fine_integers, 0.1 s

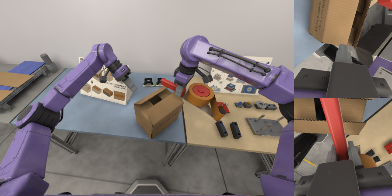R 509 -162 308, 0 0 -100, 79 -61 0, 26. L 537 67 300, -26 -59 -77, -57 -55 62, 0. Base. Head 0 49. Camera 129 -1 693, 66 0 -75, 0 -100 0
50875,-16157,30796,-28216,-13780,-63,2616,53705,6707,29989,22875,-8571,-557,0,0,0,0,14,8491

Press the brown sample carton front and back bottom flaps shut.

50800,-16068,30917,-28286,-13814,47,1577,53677,6792,29999,22864,-8567,-539,0,-1059,38,-737,12,8491
